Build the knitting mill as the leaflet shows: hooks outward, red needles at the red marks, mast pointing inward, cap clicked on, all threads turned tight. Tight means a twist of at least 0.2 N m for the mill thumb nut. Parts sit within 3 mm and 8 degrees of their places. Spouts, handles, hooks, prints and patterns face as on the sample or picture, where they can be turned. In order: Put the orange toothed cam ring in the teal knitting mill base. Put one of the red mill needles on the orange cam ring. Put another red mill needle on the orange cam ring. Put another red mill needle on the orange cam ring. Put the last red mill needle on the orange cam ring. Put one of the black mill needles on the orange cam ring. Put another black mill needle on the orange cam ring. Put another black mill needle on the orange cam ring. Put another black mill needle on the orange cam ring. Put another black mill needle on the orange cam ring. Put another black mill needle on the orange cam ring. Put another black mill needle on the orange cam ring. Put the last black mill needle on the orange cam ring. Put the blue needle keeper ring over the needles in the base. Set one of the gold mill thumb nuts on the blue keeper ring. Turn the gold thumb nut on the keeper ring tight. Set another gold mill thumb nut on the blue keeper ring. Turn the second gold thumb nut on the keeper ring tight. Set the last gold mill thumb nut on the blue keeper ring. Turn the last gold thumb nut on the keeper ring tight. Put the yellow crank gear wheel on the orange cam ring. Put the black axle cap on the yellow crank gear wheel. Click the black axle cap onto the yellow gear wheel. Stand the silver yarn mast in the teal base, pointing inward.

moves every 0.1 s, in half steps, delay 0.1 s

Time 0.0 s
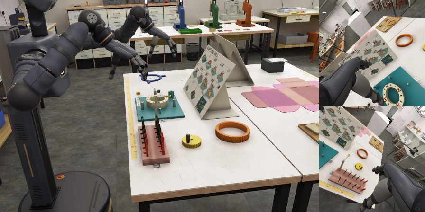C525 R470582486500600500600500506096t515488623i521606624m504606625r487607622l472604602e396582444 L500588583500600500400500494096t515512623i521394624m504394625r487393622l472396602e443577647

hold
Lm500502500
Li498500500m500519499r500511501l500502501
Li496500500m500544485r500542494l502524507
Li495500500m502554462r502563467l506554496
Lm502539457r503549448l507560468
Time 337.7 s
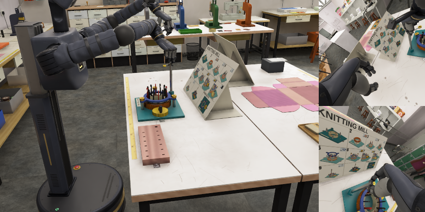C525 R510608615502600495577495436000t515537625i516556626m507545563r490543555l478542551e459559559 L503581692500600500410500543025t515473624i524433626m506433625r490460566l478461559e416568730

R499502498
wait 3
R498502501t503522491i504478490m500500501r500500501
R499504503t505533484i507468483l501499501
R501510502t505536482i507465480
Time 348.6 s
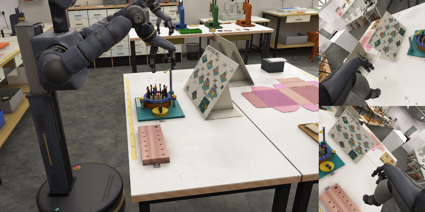C525 R502581505500600500591500541041t515509624i515585625m506544574r490540566l479539559e415571469 L503581692500600500410500543060t515491624i524416626m506416625r490460566l478461559e416568730

hold
hold
hold
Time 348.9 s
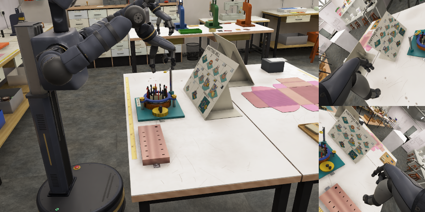C525 R502581505500600500591500541041t515509624i515585625m506544574r490540566l479539559e415571469 L503581692500600500410500543060t515491624i524416626m506416625r490460566l478461559e416568730

done
